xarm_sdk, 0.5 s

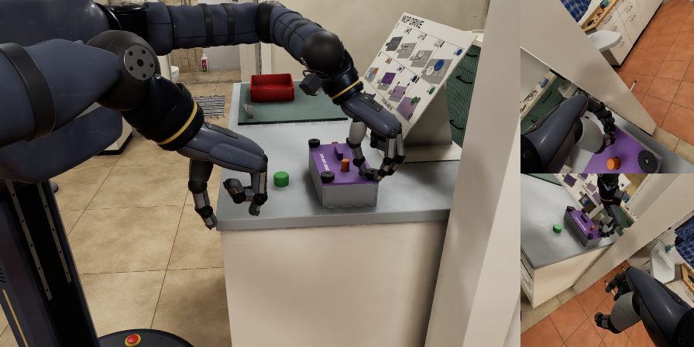R 452 -106 1007, 0 0 -100, 69 72 0, 27, tips 15 17 124, 15 75 125, 6 43 74, -10 41 66, -21 39 59. L 592 175 949, 0 0 -100, -99 12 0, 15, tips 14 -32 124, 24 -60 126, 7 -63 125, -10 -41 60, -21 -40 54. Base. Camera 655 -510 1286, -34 83 -45, 93 35 -4
right.set_servo_cartesian([452.4, -106.4, 1006.6, 179.9, 0.2, 136.1])
right.set_gripper_position(237)
right.move_thumb(15.3, 17.5, 124.4)
right.move_index(15.2, 75.4, 125.2)
right.move_middle(6.5, 43.1, 73.7)
right.move_ring(-9.8, 40.6, 65.6)
right.move_little(-21.5, 39.3, 59.4)
left.set_servo_cartesian([591.5, 174.9, 949.3, 179.8, -0.3, -96.9])
left.set_gripper_position(129)
left.move_thumb(14.0, -31.6, 124.1)
left.move_index(23.9, -59.6, 125.6)
left.move_middle(7.0, -62.8, 125.3)
left.move_ring(-10.1, -40.7, 59.8)
left.move_little(-21.2, -39.6, 54.5)
base.move(0.0, 0.0, 0.0)

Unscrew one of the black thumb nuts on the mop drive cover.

right.set_servo_cartesian([452.3, -106.7, 1006.3, 179.9, 0.2, 136.1])
right.set_gripper_position(235)
right.move_thumb(15.2, 17.6, 124.4)
right.move_index(15.2, 75.2, 125.2)
right.move_middle(6.5, 43.4, 73.5)
right.move_little(-21.1, 38.5, 58.9)
left.set_servo_cartesian([591.3, 173.1, 949.3, 179.7, 0.1, -34.1])
left.set_gripper_position(1)
left.move_thumb(19.0, -51.5, 117.2)
left.move_index(22.5, -50.0, 122.6)
left.move_middle(6.1, -52.2, 120.6)
left.move_ring(-10.0, -42.5, 55.5)
left.move_little(-21.6, -41.4, 50.7)
base.move(-0.1, 0.0, 0.0)
